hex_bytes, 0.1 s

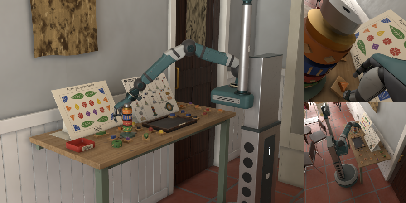R -182 606 2132, 0 100 0, -99 0 -11, 24, tips 15 20 125, 15 75 126, 7 43 74. Base. Camera 674, 0 23 97, 100 0 0

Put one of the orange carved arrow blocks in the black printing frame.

81C80A8588007FD7F9A2C800800800800800800800800800800800800
